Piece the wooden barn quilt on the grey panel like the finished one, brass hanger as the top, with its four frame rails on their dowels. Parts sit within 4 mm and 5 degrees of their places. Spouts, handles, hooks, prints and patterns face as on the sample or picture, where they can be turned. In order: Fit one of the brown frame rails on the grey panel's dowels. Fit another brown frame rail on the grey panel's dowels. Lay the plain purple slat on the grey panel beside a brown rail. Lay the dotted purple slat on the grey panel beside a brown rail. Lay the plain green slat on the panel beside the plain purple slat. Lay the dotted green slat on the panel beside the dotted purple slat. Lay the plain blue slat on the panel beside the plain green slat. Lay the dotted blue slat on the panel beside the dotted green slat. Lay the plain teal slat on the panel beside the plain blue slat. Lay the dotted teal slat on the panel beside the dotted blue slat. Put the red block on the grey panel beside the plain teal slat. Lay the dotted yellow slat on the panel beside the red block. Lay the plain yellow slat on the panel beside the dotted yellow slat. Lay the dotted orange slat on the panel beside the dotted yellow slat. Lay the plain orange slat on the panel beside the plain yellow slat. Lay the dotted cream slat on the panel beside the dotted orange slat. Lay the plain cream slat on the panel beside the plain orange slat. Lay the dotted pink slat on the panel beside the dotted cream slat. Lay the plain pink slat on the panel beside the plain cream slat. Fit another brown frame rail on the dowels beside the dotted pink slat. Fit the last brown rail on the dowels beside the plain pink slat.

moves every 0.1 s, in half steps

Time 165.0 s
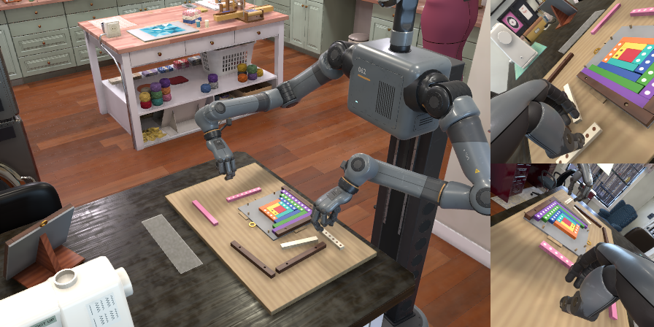C532 R475729608502600496549496413023t516527624i525567624m506567624r487540567e535681674 L557732534501600499592500539024t517473623i525433625m506433625r487459566e655680495

L533514472501470507500
L522516480499476506500
L510512489500486504500
hold
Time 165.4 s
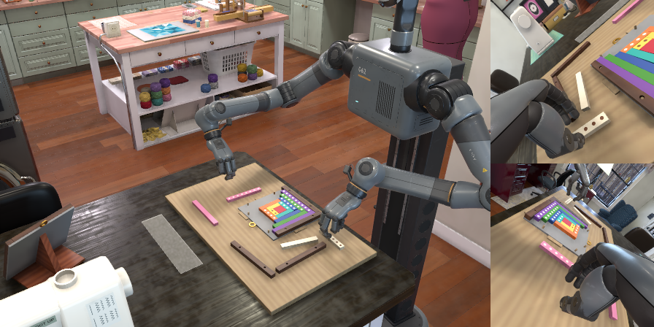C532 R475729608502600496549496413023t516527624i525567624m506567624r487540567e535681674 L561735531497600499585503552024t517473623i525433625m506433625r487459566e662680499

hold
L500500500
L502502501
L500512500498500499500
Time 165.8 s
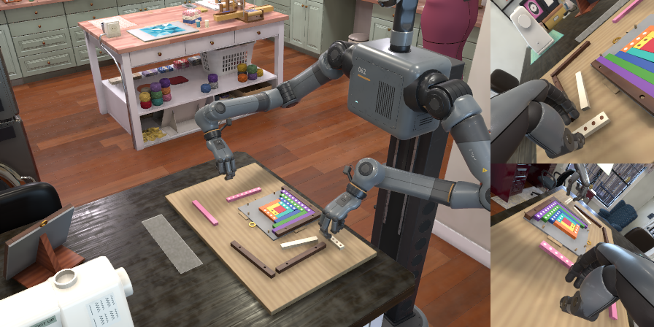C532 R475729608502600496549496413023t516527624i525567624m506567624r487540567e535681674 L561735531497600499585503552024t517473623i525433625m506433625r487459566e662680499

L500524500
L500526500
L500522500t500498500i500504500m500503500
L500514500t500496500i499506500m500505500
